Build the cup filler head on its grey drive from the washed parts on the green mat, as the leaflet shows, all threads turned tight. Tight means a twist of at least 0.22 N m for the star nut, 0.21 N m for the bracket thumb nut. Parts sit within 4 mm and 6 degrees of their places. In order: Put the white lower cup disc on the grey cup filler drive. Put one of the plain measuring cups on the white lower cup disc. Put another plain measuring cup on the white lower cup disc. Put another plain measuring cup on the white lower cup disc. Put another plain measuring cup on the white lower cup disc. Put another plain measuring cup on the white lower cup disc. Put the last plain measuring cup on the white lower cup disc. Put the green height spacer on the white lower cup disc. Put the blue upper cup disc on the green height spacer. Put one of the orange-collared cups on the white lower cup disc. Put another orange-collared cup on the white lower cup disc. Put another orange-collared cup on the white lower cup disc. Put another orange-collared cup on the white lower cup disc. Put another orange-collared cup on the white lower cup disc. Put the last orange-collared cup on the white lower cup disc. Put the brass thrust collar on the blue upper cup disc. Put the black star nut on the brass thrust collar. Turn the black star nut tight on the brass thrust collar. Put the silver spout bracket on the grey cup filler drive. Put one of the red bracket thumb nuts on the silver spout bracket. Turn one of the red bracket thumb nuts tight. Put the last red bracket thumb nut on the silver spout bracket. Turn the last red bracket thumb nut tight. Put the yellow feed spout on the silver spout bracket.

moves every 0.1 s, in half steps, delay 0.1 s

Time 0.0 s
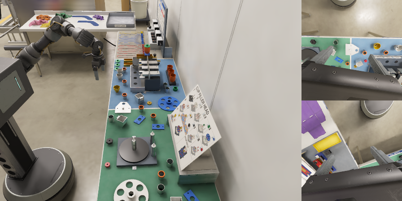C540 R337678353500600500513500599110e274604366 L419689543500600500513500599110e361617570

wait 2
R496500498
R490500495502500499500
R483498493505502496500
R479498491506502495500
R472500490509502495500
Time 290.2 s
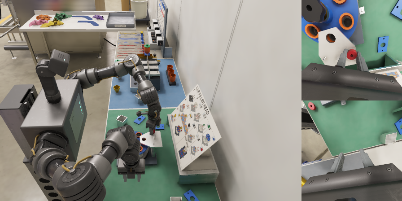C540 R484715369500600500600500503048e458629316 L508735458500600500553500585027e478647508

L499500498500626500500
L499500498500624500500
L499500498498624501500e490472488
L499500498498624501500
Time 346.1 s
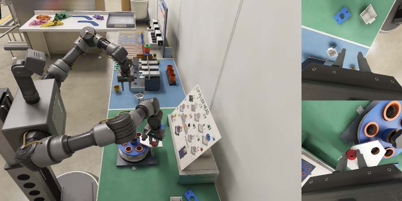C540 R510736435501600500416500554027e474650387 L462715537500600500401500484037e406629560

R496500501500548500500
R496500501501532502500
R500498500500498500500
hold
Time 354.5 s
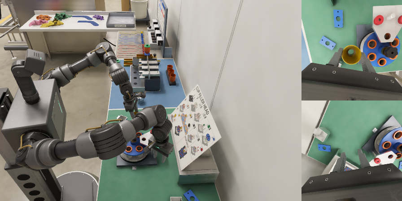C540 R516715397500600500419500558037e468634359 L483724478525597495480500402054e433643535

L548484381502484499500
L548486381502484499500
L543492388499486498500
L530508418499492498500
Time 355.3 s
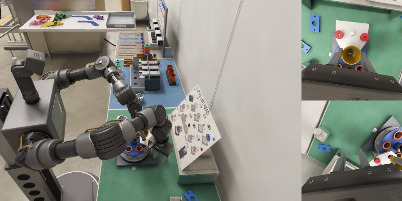C540 R516715397500600500419500558037e468634359 L496724445526597498494499400054e441645494

hold
hold
hold
hold
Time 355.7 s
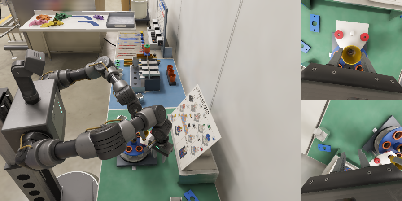C540 R516715397500600500419500558037e468634359 L496724445526597498494499400054e441645494

L500500503
hold
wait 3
L499502498
L499506498502498499500
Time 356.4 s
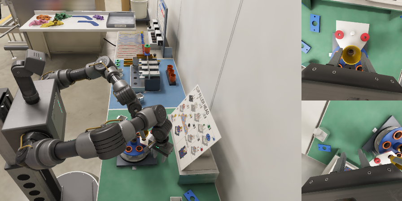C540 R516715397500600500419500558037e468634359 L496724446526597498494499400054e441645494

L499510498
L500512500
L498512501
L498512501
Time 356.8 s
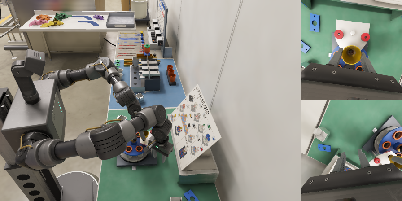C540 R516715397500600500419500558037e468634359 L496726445527596499495500400054e442646494

L500512500
L500512500
L500512500
L500510500
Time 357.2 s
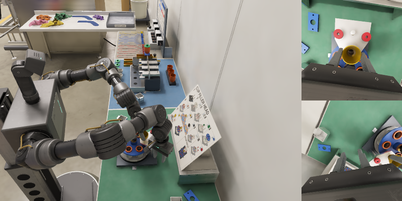C540 R516715397500600500419500558037e468634359 L496729445526596499495500400054e442647494

L498510501
hold
L500502500
hold
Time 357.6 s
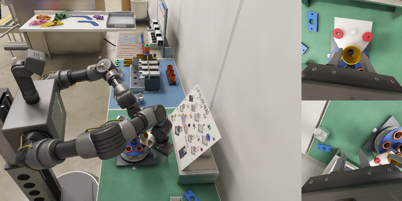C540 R516715397500600500419500558037e468634359 L496731445527596499495500400054e443649494

hold
hold
L500500500500500500510
hold
hold
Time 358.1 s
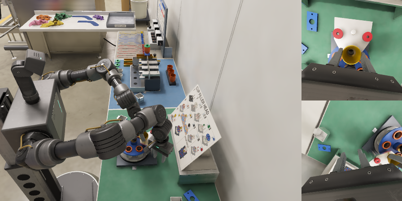C540 R516715397500600500419500558037e468634359 L496731445526596499495500400054e443649494

hold
hold
hold
L498478501
L493456504500502500512
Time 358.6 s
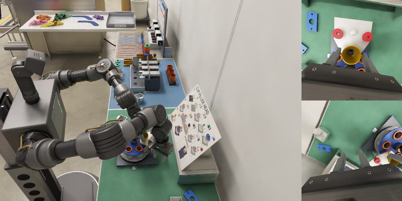C540 R516715397500600500419500558037e468634359 L496729445526596499495500400064e442648494

L473434515
L448428529500500500500e473430545
L429432543e464422563
L414444551e462432572
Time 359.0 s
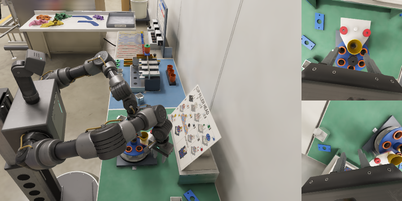C540 R516715397500600500419500558037e468634359 L490718449527596499494500400076e439640499

L408452553e462444575
L414456551e454438563
L433464539e458448547
L453476528e469466532
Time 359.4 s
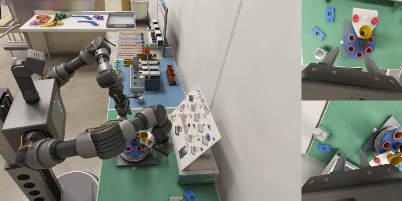C540 R516715397500600500419500558037e468634359 L471707460527596499494500400076e429624515

L475488514
hold
hold
hold
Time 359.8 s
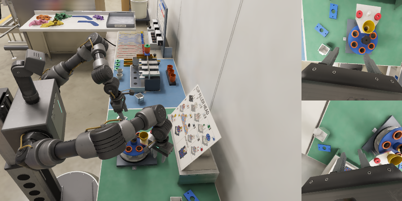C540 R516715397500600500419500558037e468634359 L468706462527596499494500400076e427622517

hold
hold
hold
hold
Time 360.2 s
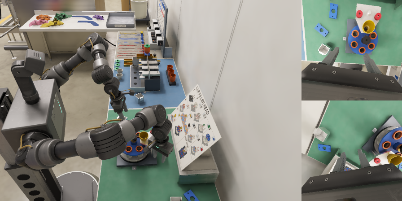C540 R516715397500600500419500558037e468634359 L468706462526596499494500400076e427622517

hold
hold
hold
hold
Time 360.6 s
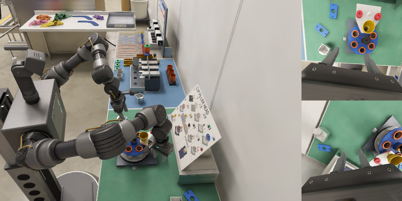C540 R516715397500600500419500558037e468634359 L468706462526596499494500400076e427622517

hold
hold
hold
hold
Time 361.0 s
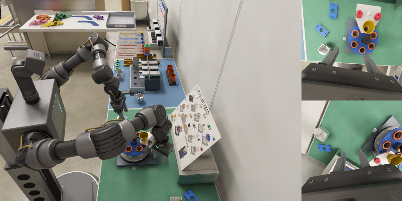C540 R516715397500600500419500558037e468634359 L468706462526596499494500400076e427622517

done
